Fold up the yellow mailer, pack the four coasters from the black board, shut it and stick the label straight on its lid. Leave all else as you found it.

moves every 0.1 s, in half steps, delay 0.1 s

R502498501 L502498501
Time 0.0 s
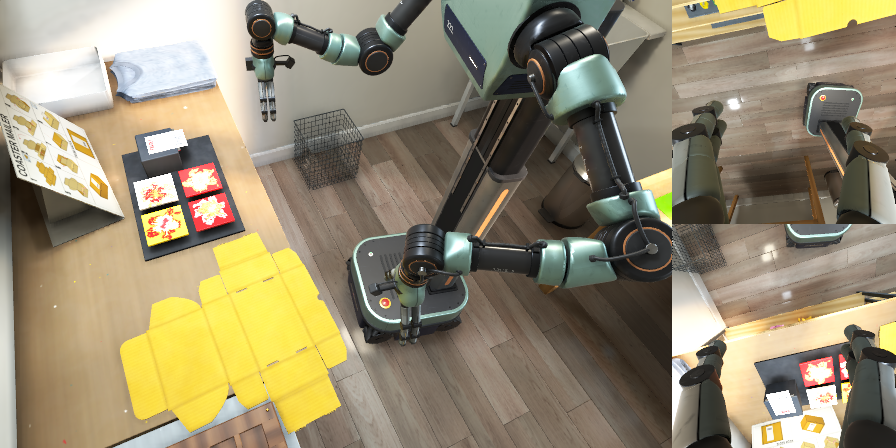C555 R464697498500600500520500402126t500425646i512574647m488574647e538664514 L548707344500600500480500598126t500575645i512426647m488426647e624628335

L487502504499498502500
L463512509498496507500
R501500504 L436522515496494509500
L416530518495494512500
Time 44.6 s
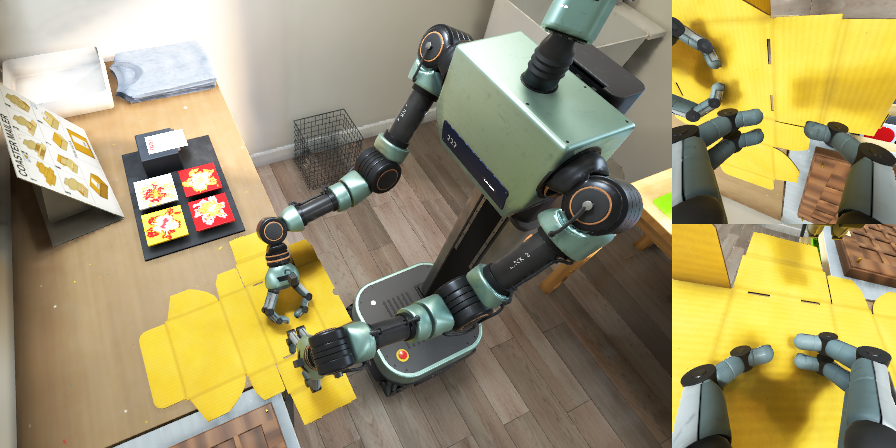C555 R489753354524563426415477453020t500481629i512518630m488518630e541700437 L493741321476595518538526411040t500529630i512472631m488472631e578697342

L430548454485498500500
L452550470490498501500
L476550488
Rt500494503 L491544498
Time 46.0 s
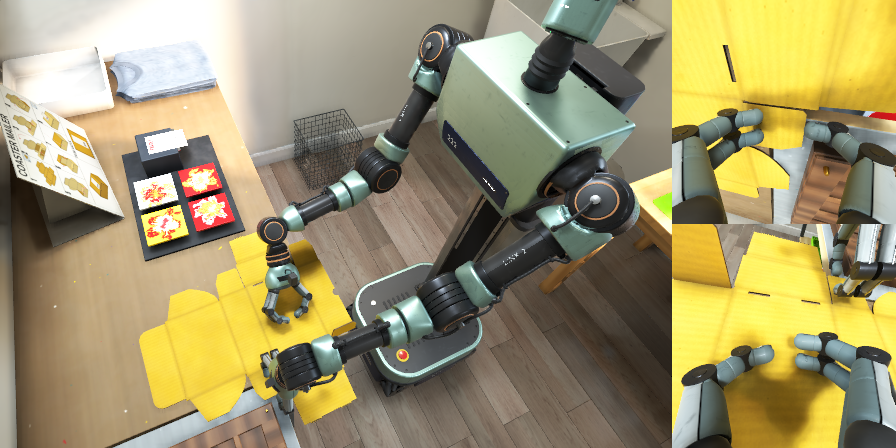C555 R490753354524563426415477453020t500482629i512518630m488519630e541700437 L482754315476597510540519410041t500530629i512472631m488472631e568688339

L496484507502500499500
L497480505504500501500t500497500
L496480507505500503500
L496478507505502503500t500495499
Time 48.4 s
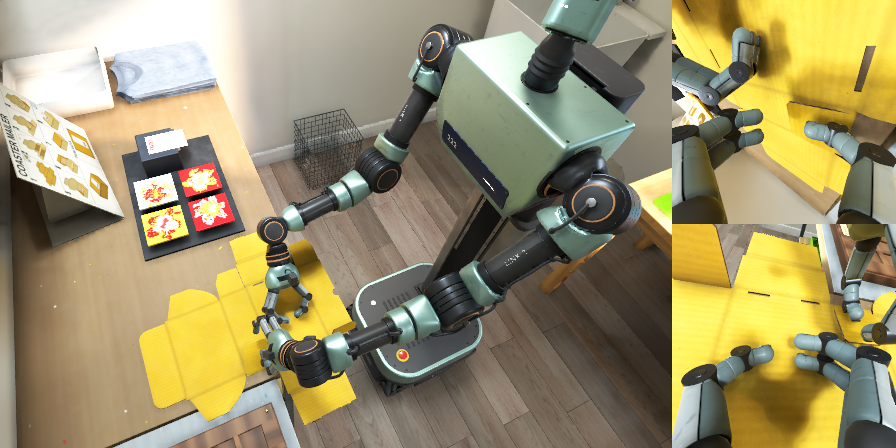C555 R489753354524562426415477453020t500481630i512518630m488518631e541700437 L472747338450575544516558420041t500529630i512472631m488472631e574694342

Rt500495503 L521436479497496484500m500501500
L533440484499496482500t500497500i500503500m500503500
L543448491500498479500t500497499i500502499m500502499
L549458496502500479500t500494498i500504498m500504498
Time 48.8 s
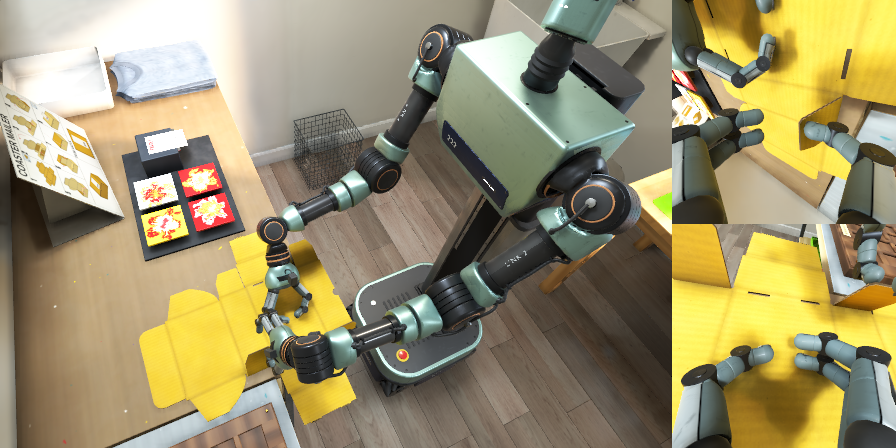C555 R489753354524562426415477453020t500481630i512518630m488518631e542700437 L479734335458581541525554419037t500527629i512474631m488474631e575695342

L533474499t500500499i500501500m500501500
Rm500501501 L514490498502500493500t500498500i500503500m500503500
L500500500t500502501i500500501m500500501
Lt500501501i500499501m500499501
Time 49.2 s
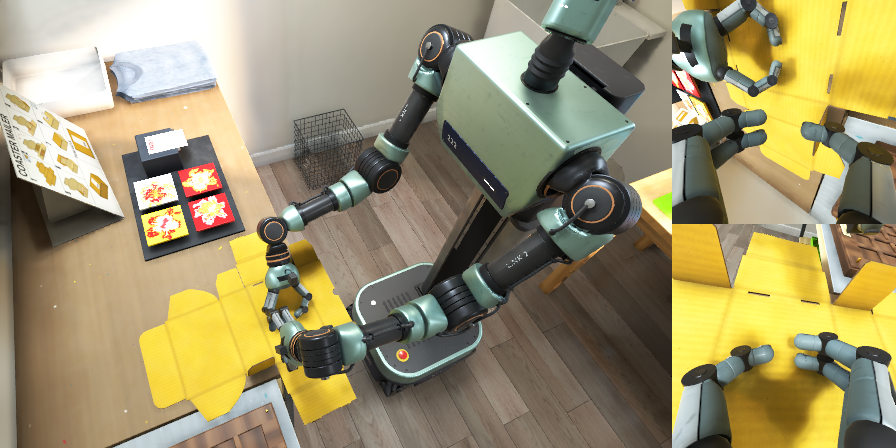C555 R489753354524562426415477453020t500481630i512518630m488518631e542700437 L484731335463583542529553420032t500525629i512476630m488476630e576696342

hold
Li500499500
L498502499
L495504497
hold
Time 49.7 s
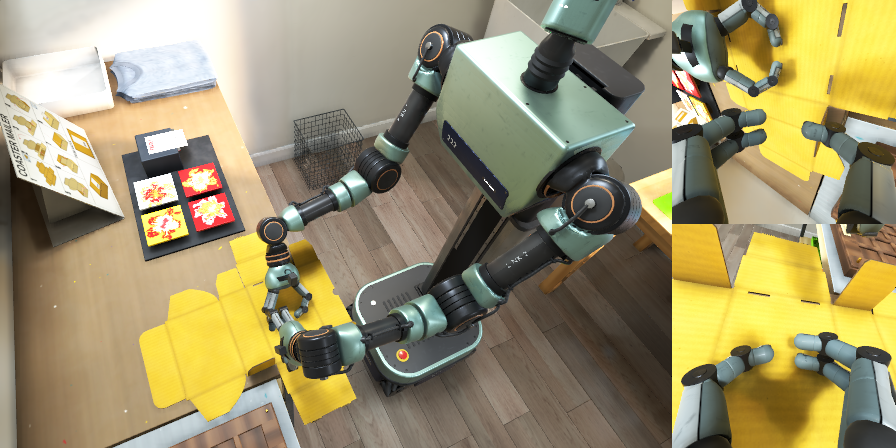C555 R490753354524563426415477453020t500481630i512518630m488518631e541700437 L483731335463583542528553420035t500526629i512475631m488475631e576695341

hold
hold
R501508502 L497510518515482487500t500499500i500501500m500501500
R490484501500496506500t500494503i500501500m500502501 L496518537530462475500i500501500
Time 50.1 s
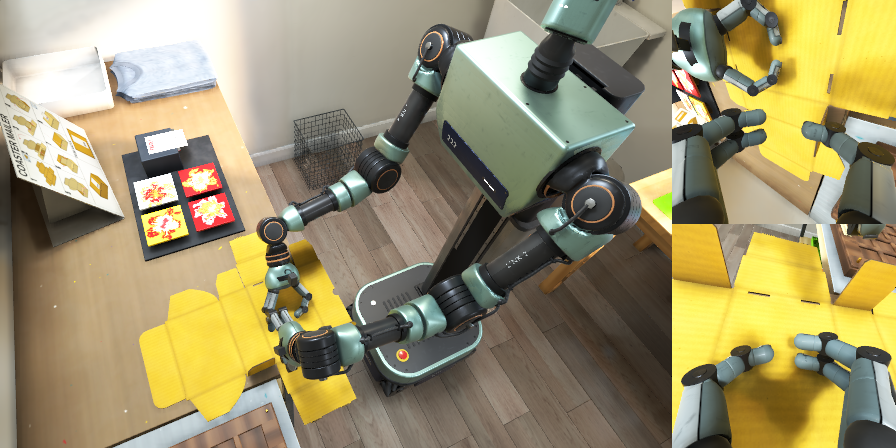C555 R489752354524563426415478452020t500481630i512518630m488518631e542700437 L483732336464583543534555424034t500526629i512475631m488475631e575695342

R468476513502480520500 L496520549539452468500t500497499i500502499m500502499
R453474531504464534500t500496500i500503500m500503499 L499518554540450467500t500497500i500503500m500503500
R446482545510454541500t500501498m500501499 L503516553539452470500t500498499i500502499m500503499
R446486545512452542500t500501497i500503500m500502499 L503518551539452470500t500499500i500503500m500503500
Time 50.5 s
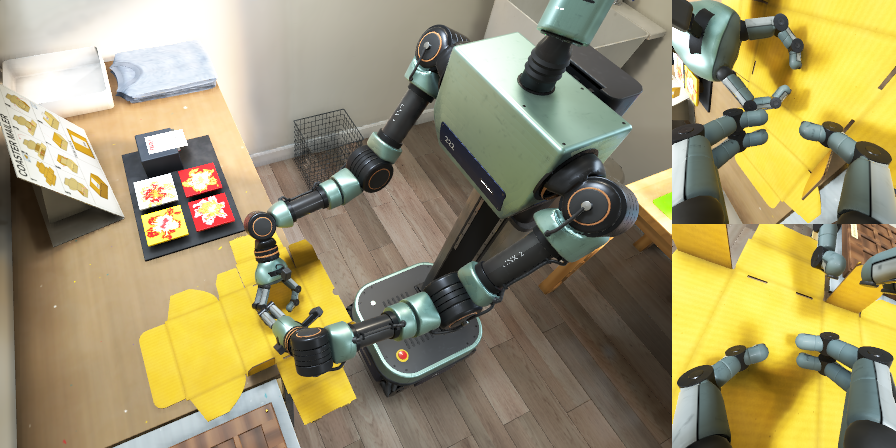C555 R481749359526571435433465435028t500475632i512520630m488521631e534696437 L482736346466577554568560457029t500523629i512477630m488478630e576696345

R446488543512454542500 L501520548539452468500t500499500i500501500
R446490543512454542500t500499499i500503500m500503500 L499522548539450468500t500496499i500504499m500504499
R446490543514454542500 L499522548539452468500t500501500i500500501m500501500
R444490543515454544500t500498500i500503500m500503500 L501520552539452468500t500497499i500503499m500503499
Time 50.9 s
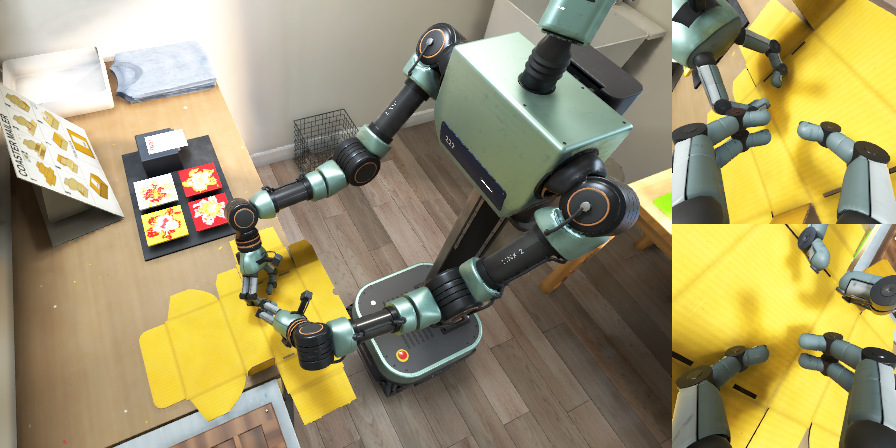C555 R467747369521585452475458413031t500476629i512523631m488523631e526690436 L482741357462568562589544506025t500522628i512480630m488481630e578698349

R448490542512454542500t500498500 L500518550539452470500t500499501i500502501m500501501
R448494544512454542500t500497500i500503500m500503500 L503522545535456471500t500498500i500502500m500502500
R448494544514454542500i500502500 L505538530522472481500t500494498i500505498m500505498
R446494545514454542500t500497500i500503500m500503500 L504552513t500499500i500501500m500501500
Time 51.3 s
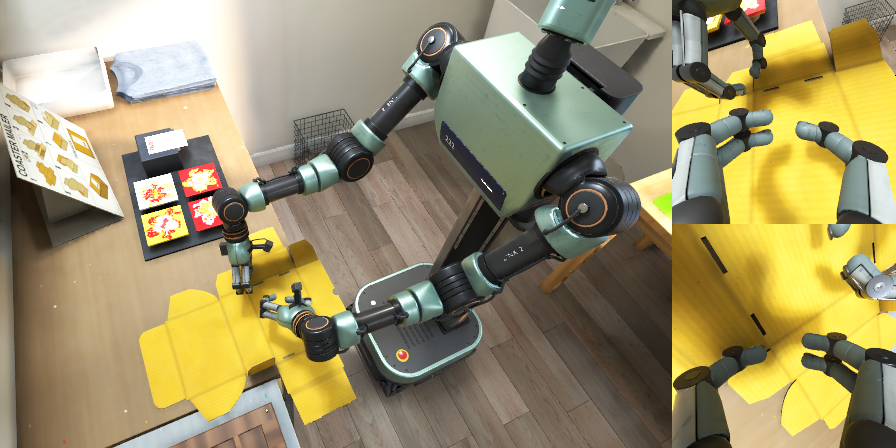C555 R457746378510593464513463408036t500473629i512526631m488526631e522687436 L482746365457563565590525535019t500519628i512482630m488483630e581701354

R448494542514454540500i500502500 L505554503502498499500t500497499i500503499m500503499
R451498539513458538500 L506544500t500502502i500498502m500498502
R469518522510474526500 L509536504m500498501
R487542506506490513500 L511536503i500498501
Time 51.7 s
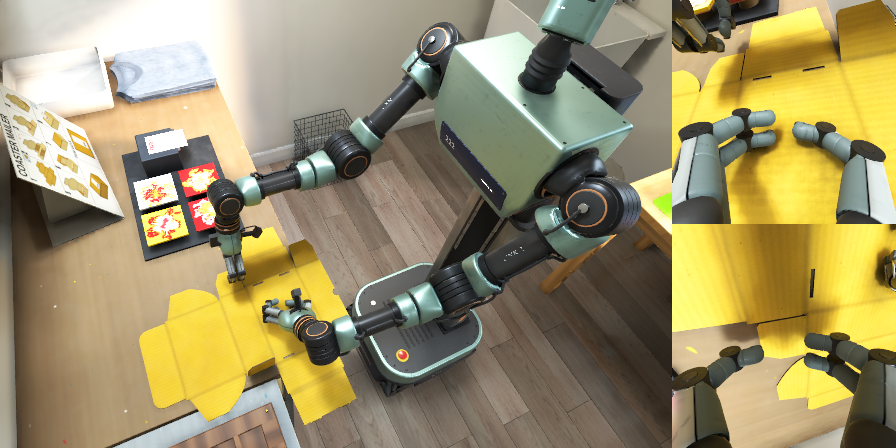C555 R447748385494596474546479414040t500471629i512528631m488528631e521687437 L482753365456562566590524537016t500516627i512482631m488483630e581700353

R494548495 L509538504t500503503
R496538495 Lt500505504
R497522497502502499500 Lt500506504m500500501
R498508499 Lt500507505
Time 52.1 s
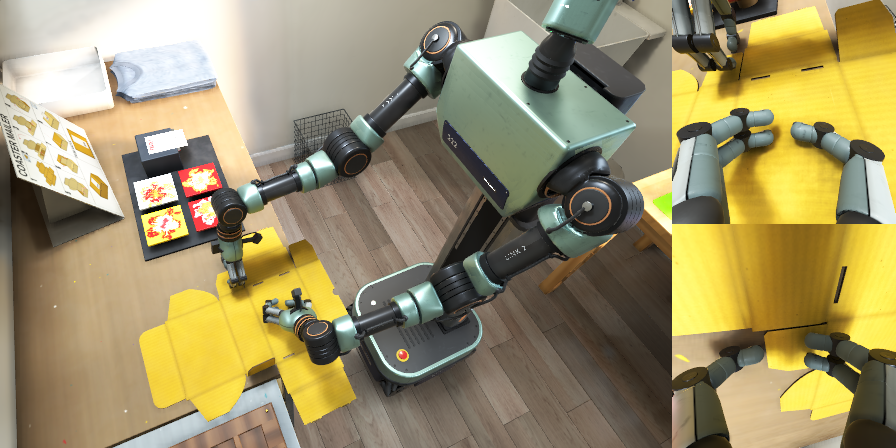C555 R447754385493597475546481413039t500472629i512528631m488528631e519685436 L482753365457562566590524536017t500516627i512482631m488482629e580700353

Lt500507505
Rt500499501 Lt500508505m500499502
R499504498 Lt500508505
R504504491 Lt500509505
R506502486 Lm500498503
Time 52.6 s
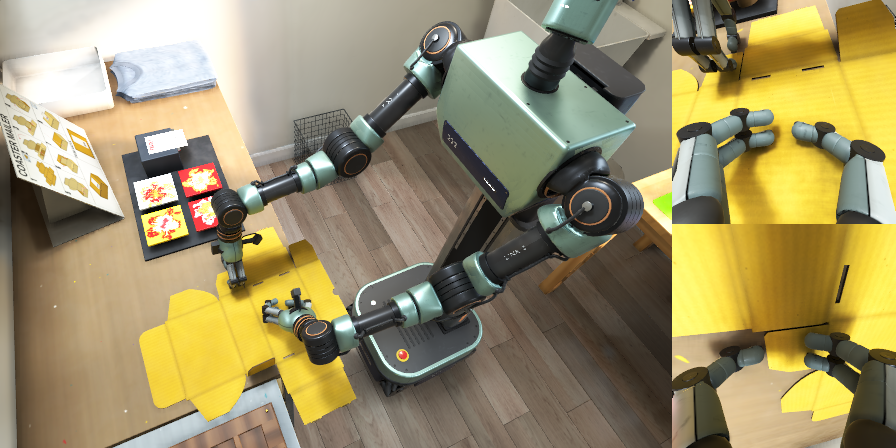C555 R447754385493597475545481413040t500471629i512528631m488528631e520685436 L482753365458563566590523536017t500517628i512482631m488483630e579699352

R504496486t500499502 Lt500510506
R504488491499500498500 Lm500497503
R502484493
R500480494497498497500t500503499 Lt500510505m500496503
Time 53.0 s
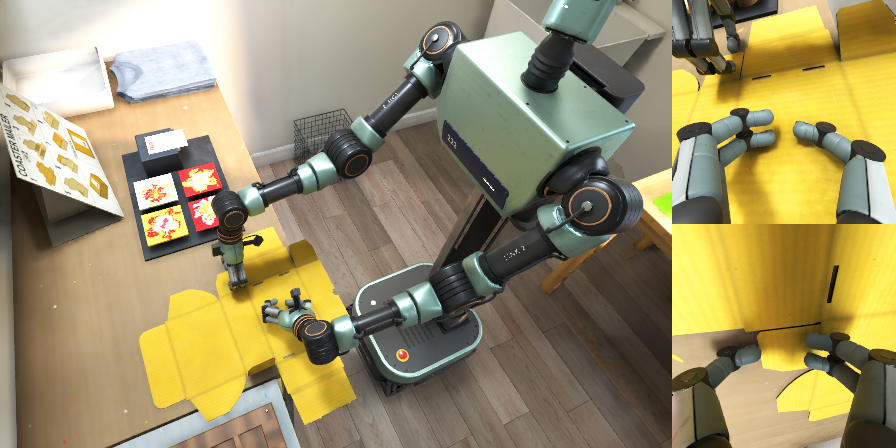C555 R448753383493597476545481413043t500468631i512528631m488528631e520685435 L482753365458563565590523536018t500518629i512482631m488484630e579699352

R502478491495498497500t500504499
R504476491494498500500t500505498 Lt500510505m500495503
R505476488491498498500t500506498
R508474483485498498500t500507497 Lt500511505m500494504
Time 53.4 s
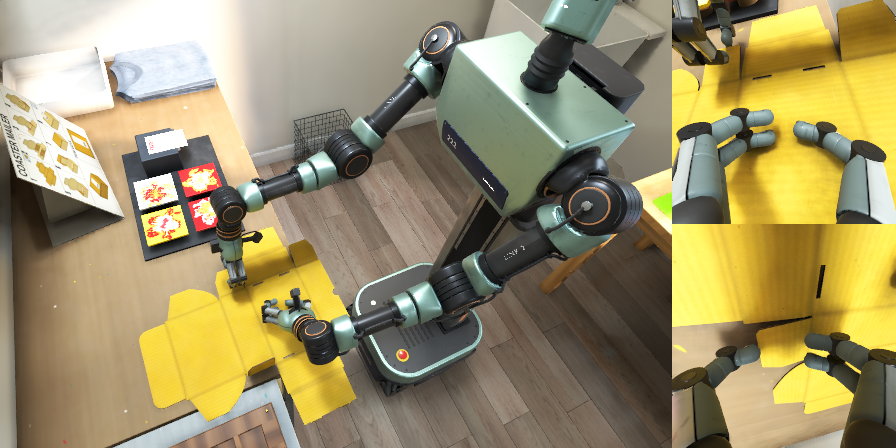C555 R448748383494596473546479414044t500467631i512528631m488528631e521686436 L482753365458563565590523536018t500518629i512482631m488484630e579699352

R510474478474496497500
R515476475465494496500t500507498 Lm500494504
R521482465463492494500t500507499 Lm500493504
R525490457463490494500t500507500
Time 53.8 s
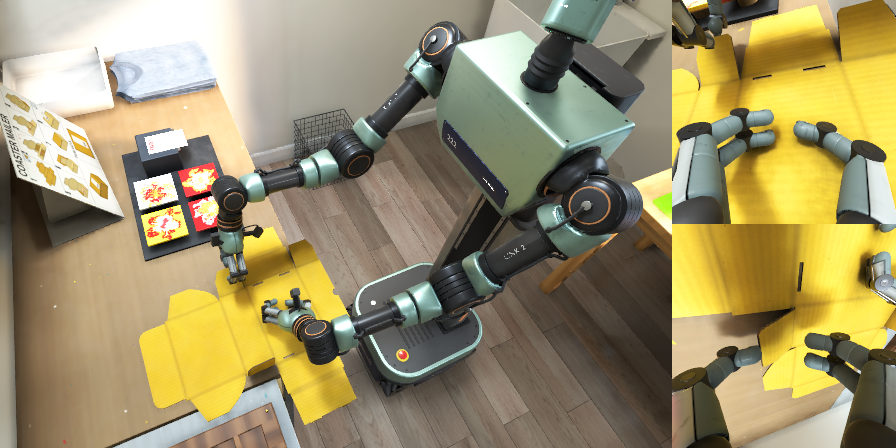C555 R449742380496590456549463421040t500471627i512528631m488528631e523690441 L482753365458563565590523536019t500518629i512482631m488483630e579699352

R528500454467490495500 Lt500511504
R527510459474492495500t500500504
R527516463479494494500t500495506
R517506466482496497500t500496504 L514538504
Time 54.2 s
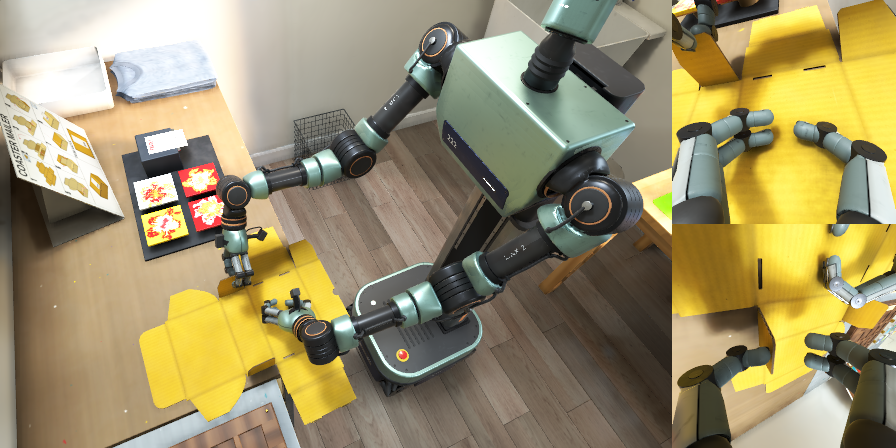C555 R455741370501578437552446434035t500476628i512528631m488528631e525692442 L481753365457562565590523537020t500519629i512482631m488482631e579699352

R516510468487496500500t500496503 Lt500510504
R514516471492498500500t500496502
R513522473
R510526476t500497500
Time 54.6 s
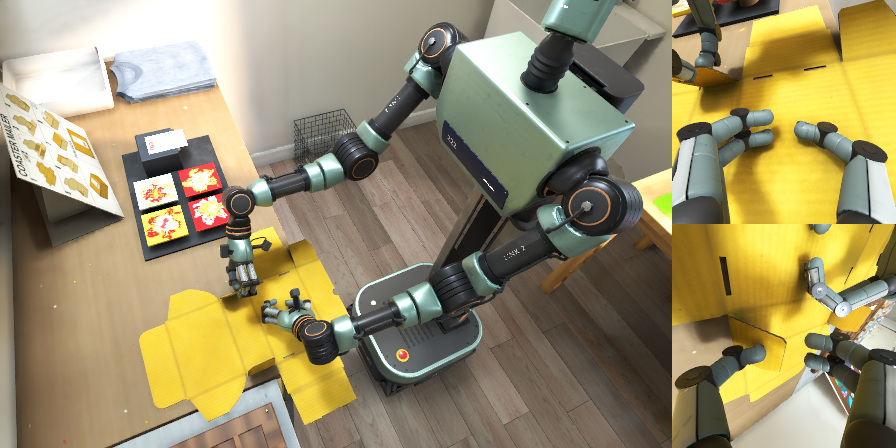C555 R458743365503574433553442438039t500472631i512528631m488528631e527693440 L481753365457563565590523537020t500519629i512482631m488482631e579699352

R507526481 Lt500509504
R504522486
R502516493t500499500
R500506500502500499500
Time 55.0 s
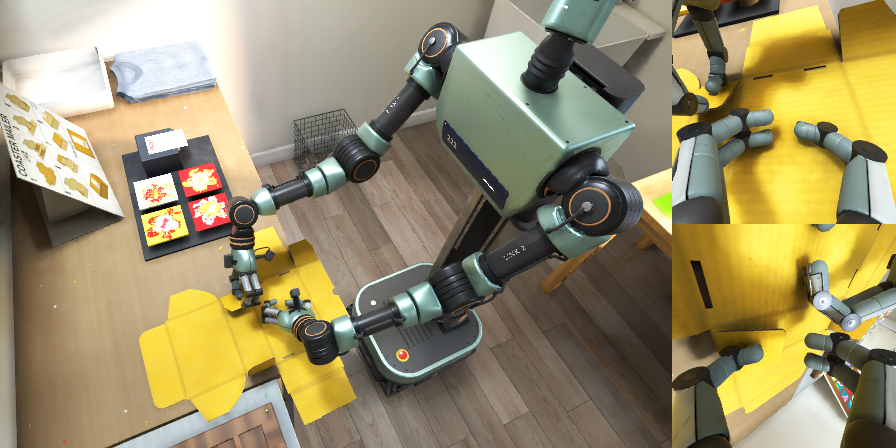C555 R459747361502574433553442438041t500470630i512528631m488528631e527692438 L481753365457563565590523537020t500519629i512482631m488482631e579699352

R496474516508502498500t500499499
R497442532515502494500 Lt500509504
R506432550521504492500t500500499
R520446561524504491500t500501500 Lt500508504
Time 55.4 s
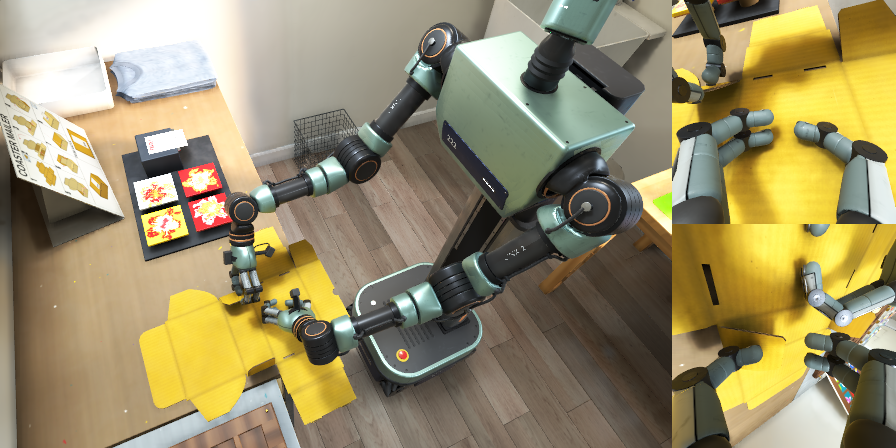C555 R459740366503578438551445434041t500470630i512528631m488528631e528693439 L481753365457563565590523537020t500519629i512482631m488482631e579700352

R532474568526504490500
R538494572526504490500
R544520573524504489500 Lm500496503
R545536570523502487500
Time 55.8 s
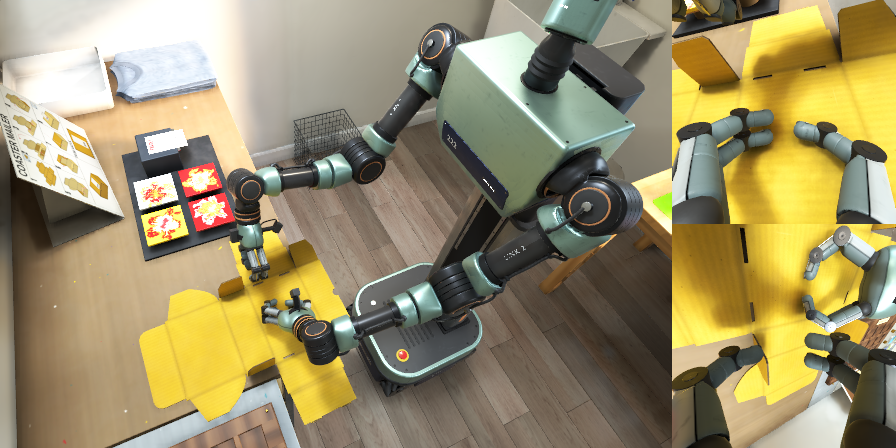C555 R468736382507589454545456422040t500471630i512528631m488528631e533698443 L482753365457562565590523537020t500518629i512482631m488481631e579699352

R549548569521500488500
R550548565520500490500
R559546560516500491500 Lt500508504
R566536554513500494500
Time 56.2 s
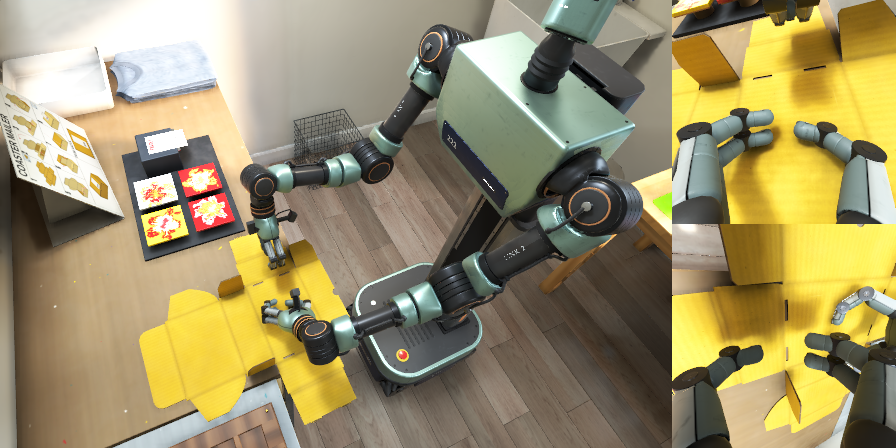C555 R477745394513593465542463417040t500471630i512528631m488528631e542704449 L482753365457563565590523537020t500518629i512482631m488481631e579700352

R576528546
R578520538 Lt500507504
R553512524501500498500
Lm500497502
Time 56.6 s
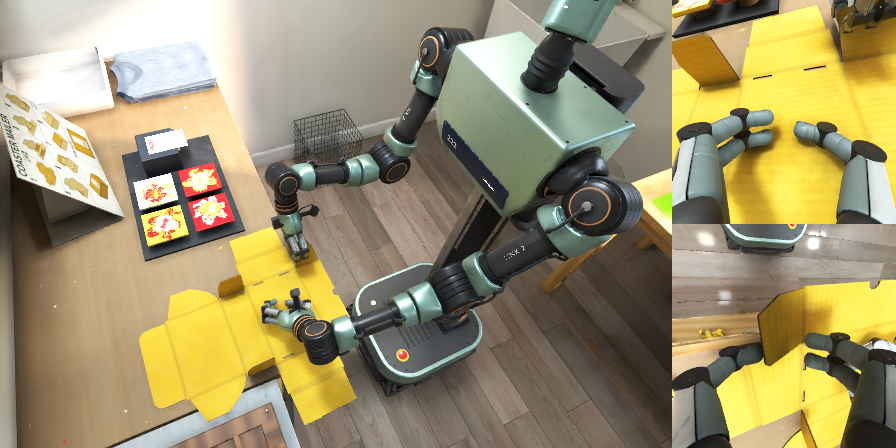C555 R493750404514594469541466415040t500471630i512528631m488528631e556709455 L482753365457563565590523537020t500518629i512482631m488481631e579700352

hold
Lm500498502
hold
hold
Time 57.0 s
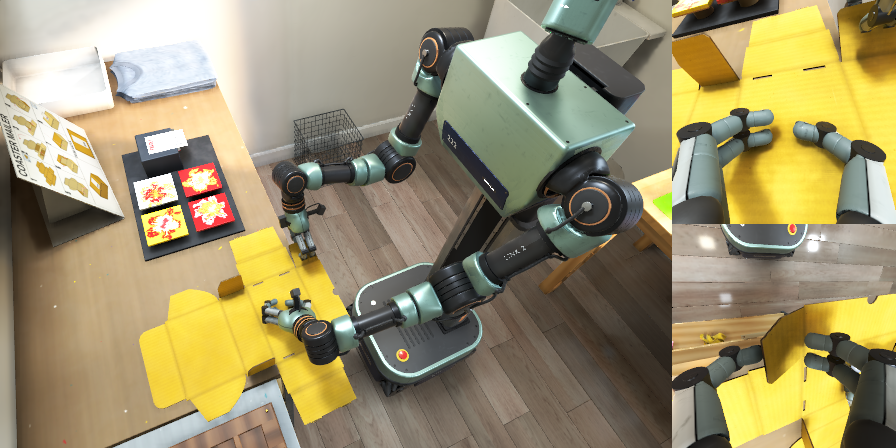C555 R494750404515594469541466415040t500471630i512528631m488528631e555709455 L482753365457563565590523537019t500518629i512482631m488481631e579700353

R496502499
R493504498 Lt500508504m500499502
hold
hold
R498502499
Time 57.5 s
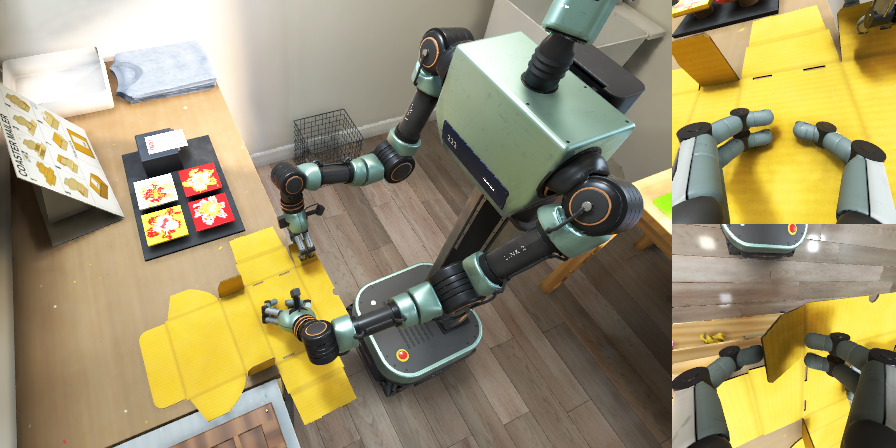C555 R493751404515594469541466415040t500471630i512528631m488528631e555709454 L482753365457563565590523537020t500518629i512482631m488481631e579700352

Lm500499502
R499500498 Lm500500502
R504488491498500499500
R508476483495500497500
R508468477490500495500
R509468474486500494500
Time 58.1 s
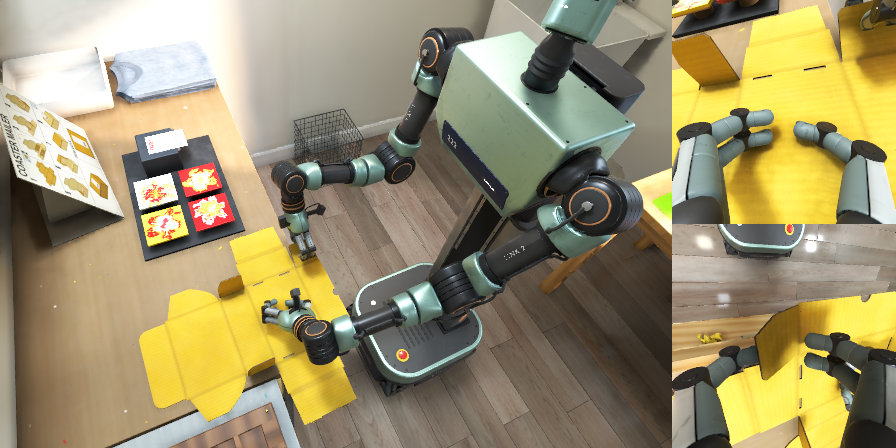C555 R494747402516593467541463416040t500471630i512528631m488528631e555709453 L482753365457563565590523537020t500518629i512482631m488481631e579700352

R511472474480500489500
R512478471476500488500
R512484469476500488500t500501500 Lm500500501
R513492467478500488500
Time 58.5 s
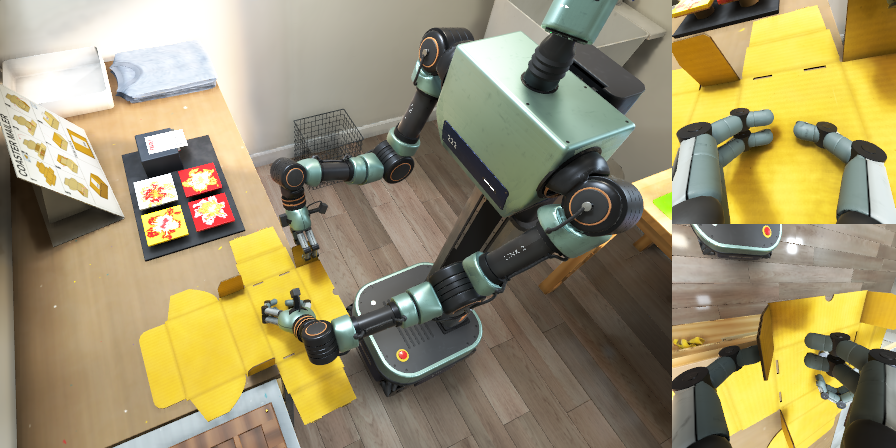C555 R498741395523585452537447424041t500470630i512528631m488528631e554709455 L482753365457563565590523537020t500518629i512482631m488481631e579700352

R513500467480500489500
R513506467485500492500
R511512466490500495500 Lm500501501
R506518465493500498500
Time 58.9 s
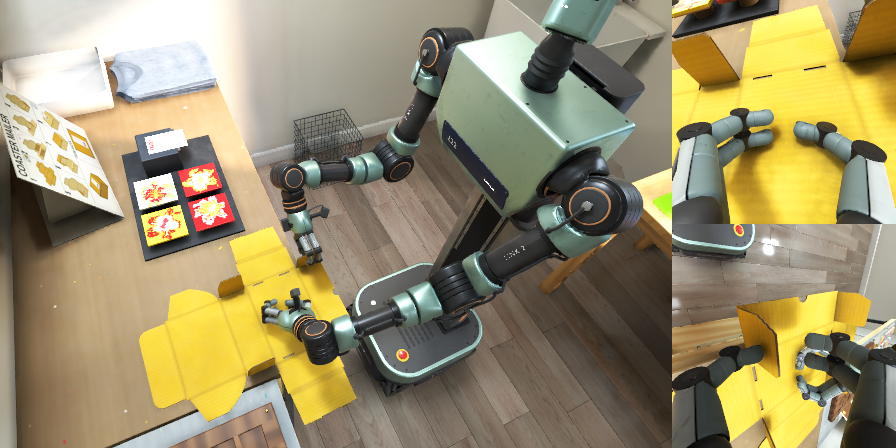C555 R501741388528578443534437430040t500471630i512528631m488528631e555709454 L482753365457563565590523537020t500518629i512482631m488481631e579700352

R501522468498500499500
R500526473
R500526479
R499526484
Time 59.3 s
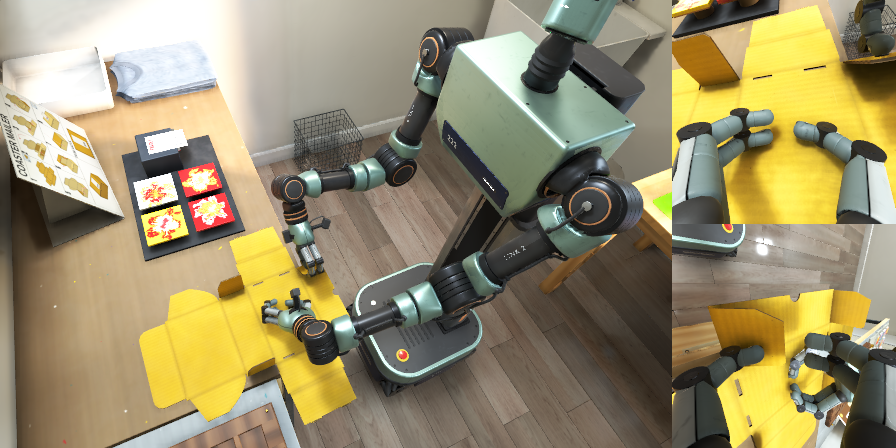C555 R501746382528577443533436431039t500472629i512528631m488528631e556709450 L482753365457563565590523537020t500518629i512482631m488481631e579699352

R497522490
R499520496 Lt500507504
R499518496
R500514500t500497501
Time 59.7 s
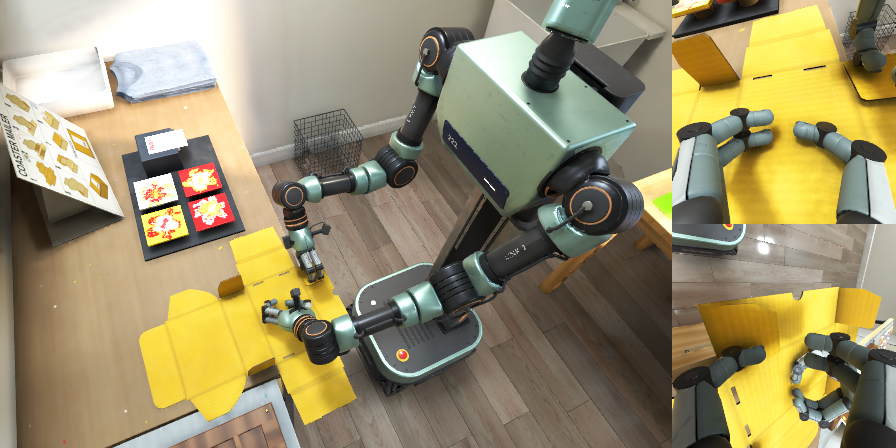C555 R501748382527578443534437430037t500474628i512528631m488528631e556708449 L482753365457563565590524537019t500518629i512482631m488481631e579699352

R500494521502500501500t500496502 Lm500502500
R501476546509498504500i500499500m500499500
R500474556517498508500
R498488551522500510500t500500501
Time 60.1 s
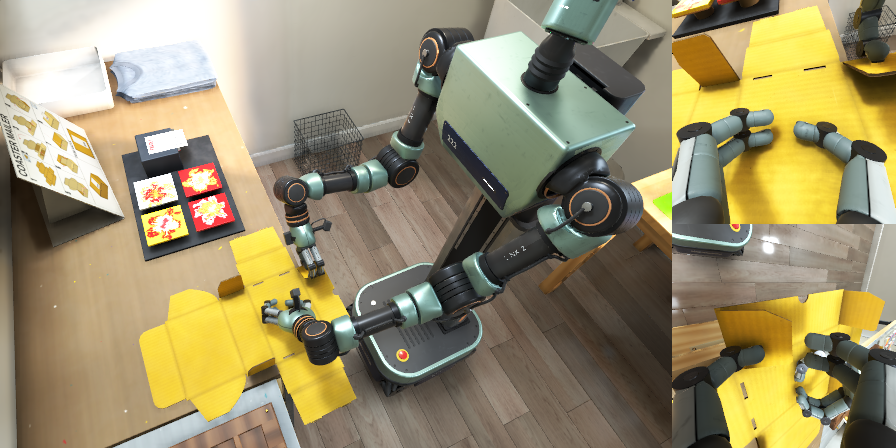C555 R501744389524583449536444426040t500471630i512527631m488528631e558709452 L482753365457562565590523537020t500518629i512482631m488482631e579700352

R496504537524500510500t500503499i500498499m500498499
R497512526521500508500t500504500i500497500m500497500 Lm500502500
R498514513516500506500t500503498i500498499m500498499
R498512507510500505500t500507497i500494498m500494498
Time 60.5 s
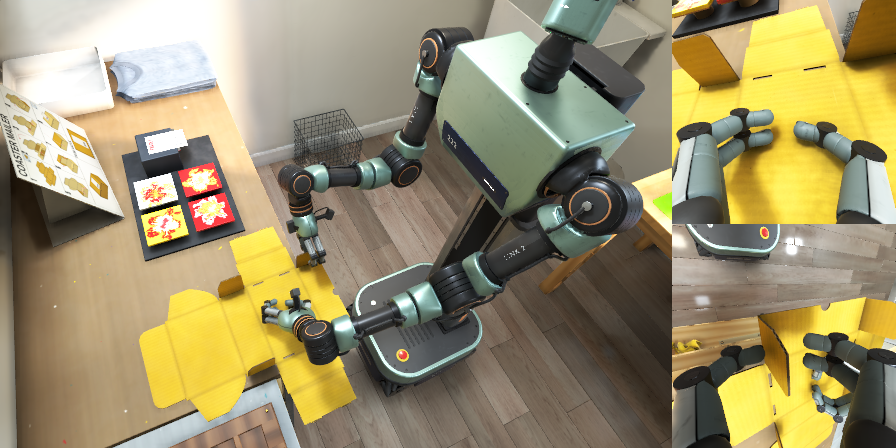C555 R501746396519590462539457419034t500474629i512525630m488525630e560710450 L482753365457562565590523537020t500518629i512482631m488482631e579699352

Rt500500499i500499500m500499500
R498504501t500504499i500496499m500496499
R498502501502500499500t500499502i500500501m500500501 Lt500506504
Rt500498501 Lm500503500
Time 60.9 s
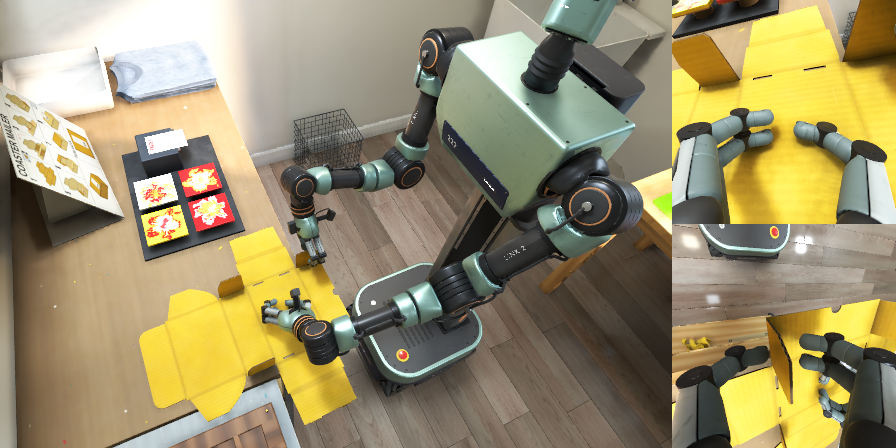C555 R501747396518591463540459418027t500477628i512522629m488522629e561709449 L482753365457563565590523536020t500518629i512482631m488482631e579699352

R498500499t500502500i500498500m500497500
Rt500502501i500498501m500498501
Rt500504500i500498500m500498500
Rt500501501i500499501m500500501
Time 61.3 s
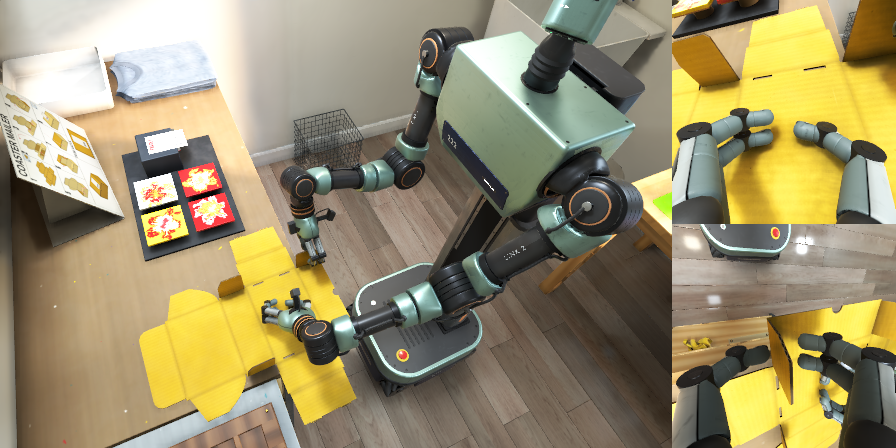C555 R501747396518591464540460418024t500479629i512520630m488520630e561709449 L482753365457563565590523536020t500518629i512482631m488482631e579699352

Rt500502499i500498499m500498499
Rt500502500i500497500m500497500
Rt500502499i500498499m500498499
Rt500506497i500495498m500495498
Rt500501500i500499500m500499500
Rt500502499i500497499m500497499
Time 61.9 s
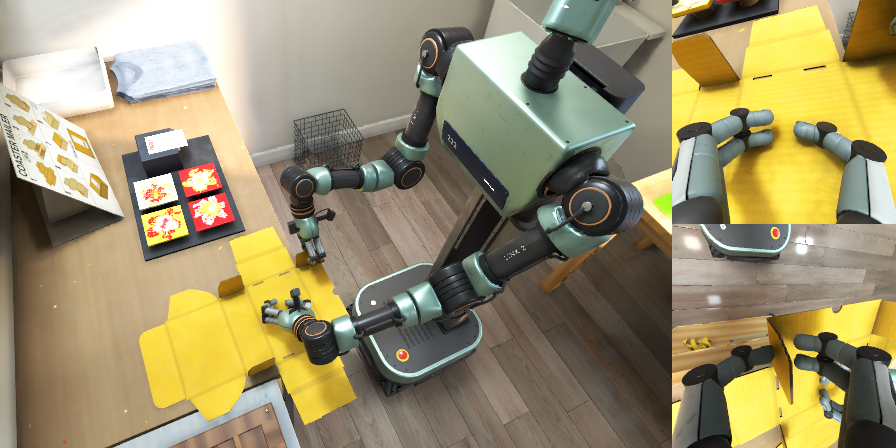C555 R501747396518591464540460418015t500483628i512516629m488516629e561709449 L482753365457562565590523537020t500518629i512482631m488482631e579699352

Rt500499501i500500501m500501501
Rt500499501i500501501m500501501
Rt500498502 Lm500504499
Rm500501501
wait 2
Rt500502499m500499500
Rt500504498i500498499m500498499
Rt500502499i500499500m500499500
Rt500503499i500498499m500498499
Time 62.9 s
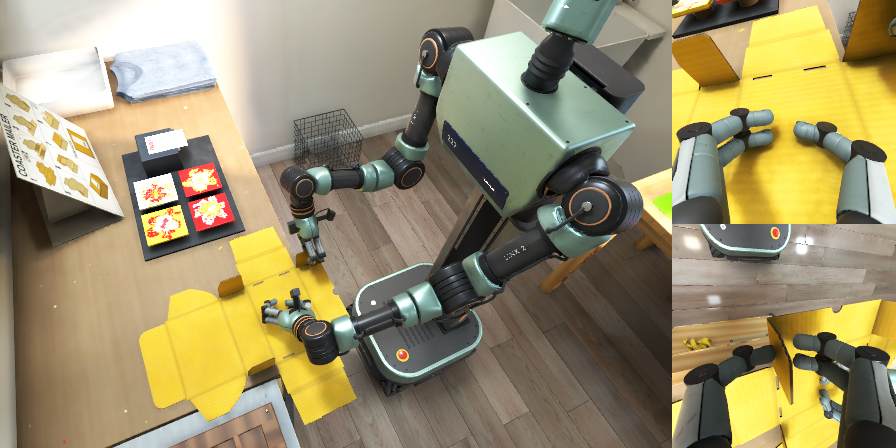C555 R501747396518591464540460418014t500485628i512516630m488515630e561709449 L482753365457563565590523536020t500518629i512482631m488482631e579699352

Rt500499501i500501501m500500501
Rt500502500i500498500m500498500 Lt500505504
Rt500505497i500495498m500495498
Rt500509495i500492496m500492496
Rt500508496i500493497m500493497
Rt500505499i500496499 Lm500505499
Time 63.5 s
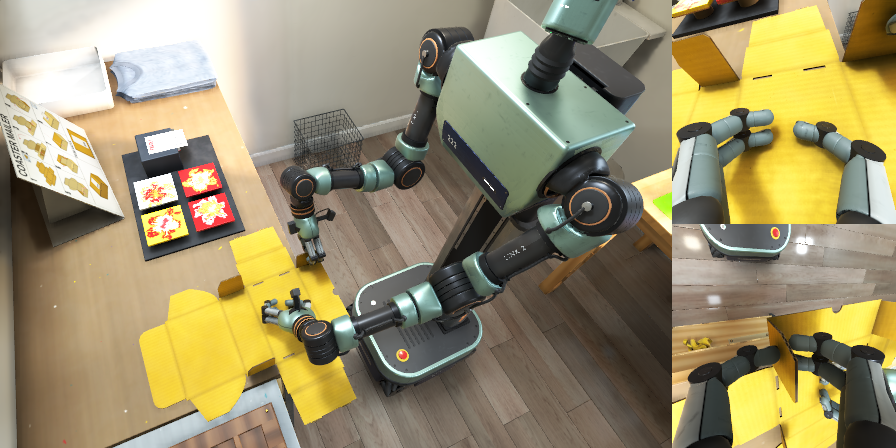C555 R501747396518592464540460418003t500490626i512511628m488510628e561709449 L482753365457563565590523536019t500518629i512482631m488482631e579699352

Rt500505499i500496499m500496499 Lt500506504
Rt500506498i500495498m500495498
Ri500494498m500494498
Rt500506497m500493497
R494498495i500493497
R490494493t500507497
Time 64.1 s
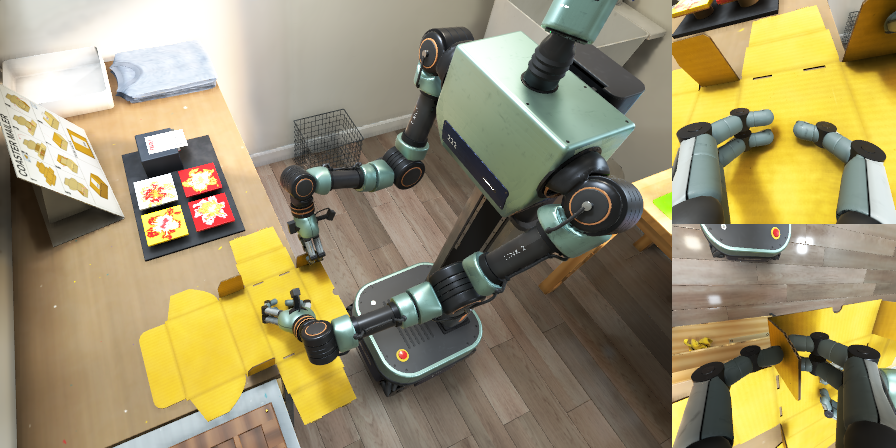C555 R501747396518592464540460418002t500491627i512510629m488510629e561709449 L482753365457563565590523536019t500518629i512482631m488482631e579699352

R482488489
R475484486
R468484482
R463484480 Lt500507504
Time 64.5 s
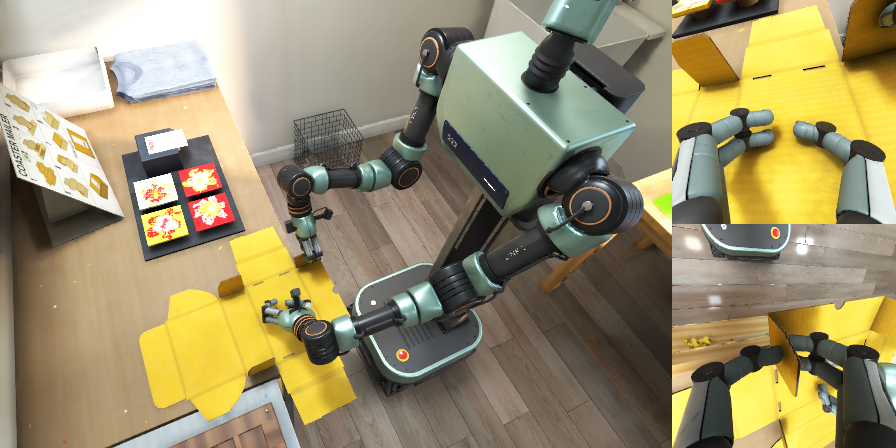C555 R498744395518592464540460417002t500491627i512510629m488510630e556708448 L482753365457563565590523536019t500518629i512482631m488482631e579699352

R458488477
R453494474 Lm500503499
R452502472
R452508472
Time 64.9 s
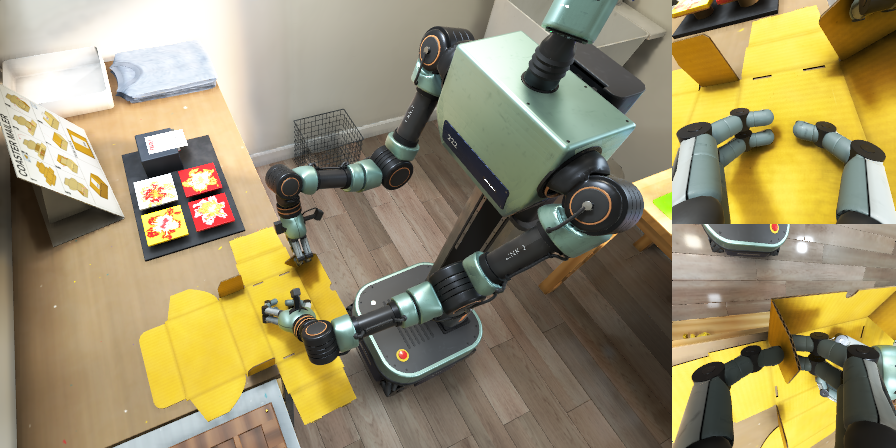C555 R490742391518592464540460418001t500492626i512510629m488510631e548705445 L482753365457563565590523536019t500518629i512482631m488483630e579699352

R455516476t500505499m500492494
R458522479 Lt500508504
R465524481
R473526485
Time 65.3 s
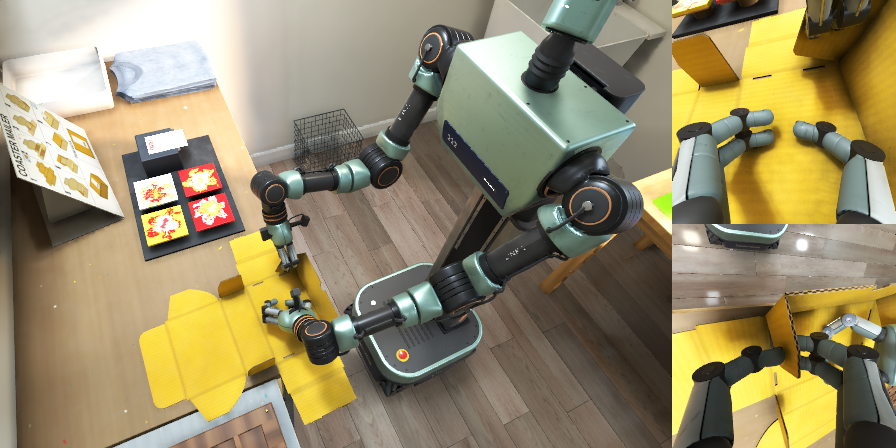C555 R482745387518592464540460418001t500492625i512510629m488510631e541702443 L482753365457563565590523536019t500518629i512482631m488483630e579699352

R480524487 Lm500502499
R485520492t500503501m500491493
R491514492t500501503i500495498m500493494
Rt500500504i500497499m500494495
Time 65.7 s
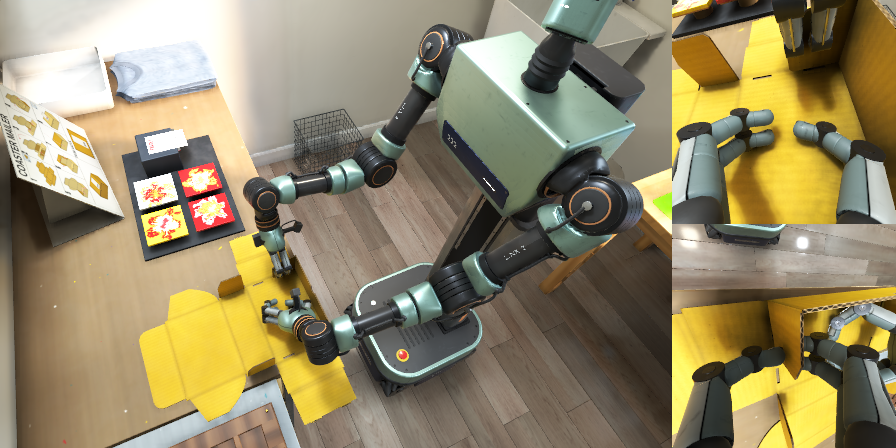C555 R480748386518592464540460418001t500492624i512510629m488510631e539701443 L482753365458563565590523536019t500518629i512482631m488483630e579699352

Rt500500502i500498500m500497498 Lm500501500
Rt500501499i500499500m500500501 Lt500508504
Rt500500498i500501500m500502500
R498504499i500502500
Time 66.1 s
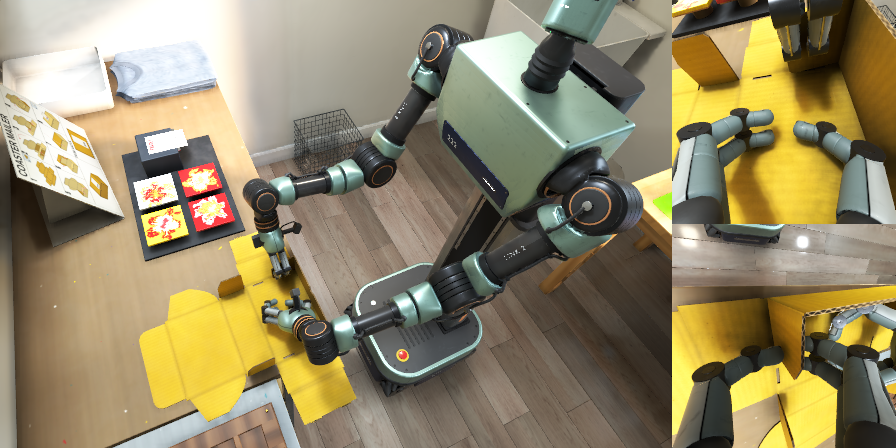C555 R480749386518592464540460418002t500491626i512510629m488511632e539701442 L482753365458563566590523536019t500518629i512482631m488483630e579699352

Rt500499499 Lm500500501
Lt500508504
Rt500495502i500503500m500504500
Rt500494504i500503501 Lm500499501
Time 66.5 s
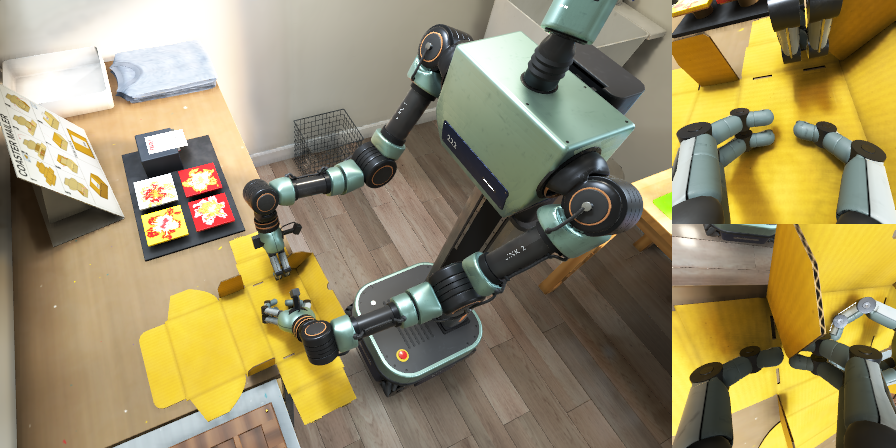C555 R479749386518591464540460418006t500490625i512512629m488513631e539701443 L482753365458563566590523536019t500518629i512482631m488483630e579699352

R500500500t500494504i500503501 Lt500509504
Rt500496503i500502501
Rt500495502i500504501m500503500
Lm500498501
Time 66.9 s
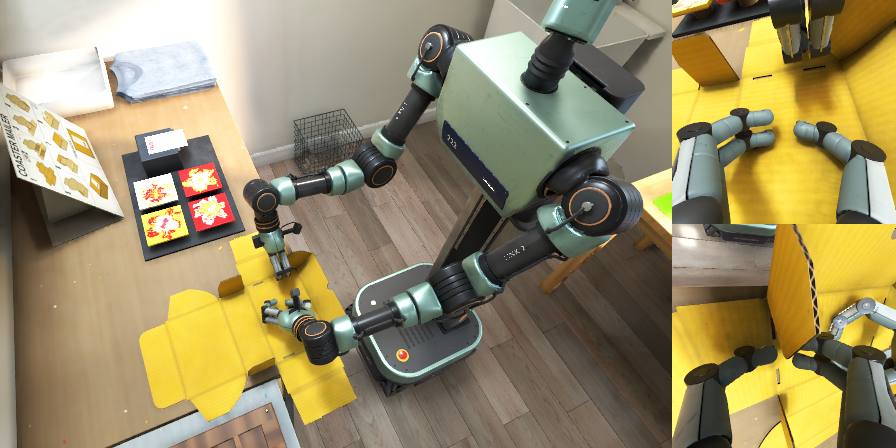C555 R480749386518591464540460418015t500484629i512515630m488516631e539701443 L482753365458563566590523536019t500518629i512482631m488483630e579699352

Ri500503500
hold
Lm500498502
hold
R491500496499500502500t500497500i500503500m500503500 Lm500497502
R478498490496500507500
